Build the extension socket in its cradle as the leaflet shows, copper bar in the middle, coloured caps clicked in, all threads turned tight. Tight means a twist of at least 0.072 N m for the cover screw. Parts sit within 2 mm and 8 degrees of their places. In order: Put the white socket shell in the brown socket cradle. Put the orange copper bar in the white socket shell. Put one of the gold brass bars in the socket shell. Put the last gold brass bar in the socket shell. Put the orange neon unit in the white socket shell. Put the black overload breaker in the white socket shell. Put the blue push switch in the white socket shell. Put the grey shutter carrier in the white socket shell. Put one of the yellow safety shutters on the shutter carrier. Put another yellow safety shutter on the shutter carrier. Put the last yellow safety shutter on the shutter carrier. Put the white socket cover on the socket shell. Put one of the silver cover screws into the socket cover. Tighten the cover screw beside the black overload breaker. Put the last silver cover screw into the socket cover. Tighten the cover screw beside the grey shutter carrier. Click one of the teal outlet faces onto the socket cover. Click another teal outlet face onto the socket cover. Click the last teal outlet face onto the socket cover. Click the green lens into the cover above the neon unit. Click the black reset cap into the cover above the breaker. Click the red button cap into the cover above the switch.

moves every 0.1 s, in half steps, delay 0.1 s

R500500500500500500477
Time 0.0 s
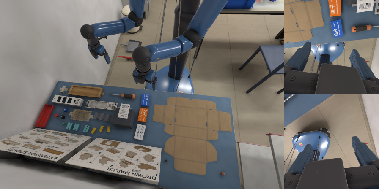C563 R412683410500600500412500547094e473645457 L487667346500600500412500547094e548633391

R501502512500488500500 L508508500
R501508529500470500500 L522520498
R501514549500454500500 L543528497
R501516568500438500500 L564532493
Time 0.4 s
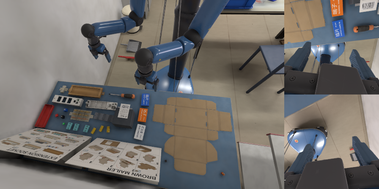C563 R412685416500600500404500528083e475645460 L491671346500600500412500547094e551636393

R503522584500430500500 L584532490
R502524595500428500500 L599532491
R502526603501428502500 L607530491
R501528605501428502500 L609524488
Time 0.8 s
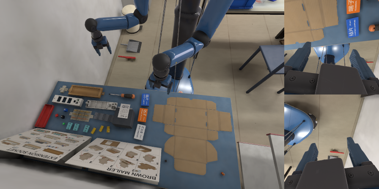C563 R412690436500600499403500475071e484647468 L512678343500600500412500547094e565642398

R500526593502428501500 L609520488
R500522579502428499500 L609518488
R501516558502436499500 L610514488
R500512541501446502500 L610508486
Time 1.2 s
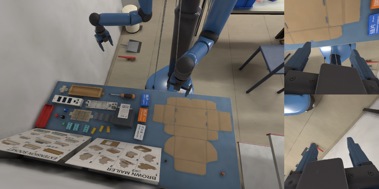C563 R412695453501600500429500430071e489648471 L536681341499600500412499547094e577646406

R500506523501464502500 L610506486
R500502508 L612506487
L612504487
L612502487
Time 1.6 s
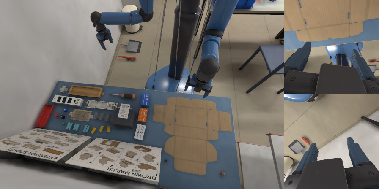C563 R412696456500600500441500419071e490648471 L561683338499600500412499547094e584647411

L600504488
L584508490
L562508492
L544506493
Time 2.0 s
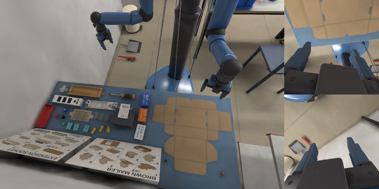C563 R412696456500600500441500420071e490648471 L579684337499600500412499547094e586647413

L526504495
hold
hold
hold
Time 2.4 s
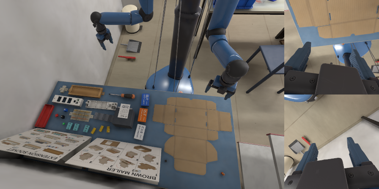C563 R412696456500600500441500420071e490648471 L583685336500600500412500547094e586647413

B502499502
B506498508
B512496516
B518494524
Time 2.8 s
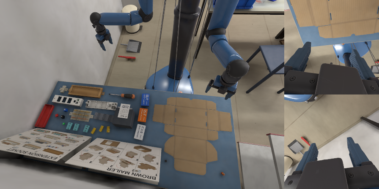C563 R411696451500600500442499418071e488648468 L584684336500600500410500545094e586647412

B524492531
B528491537
B532489542
B535488546
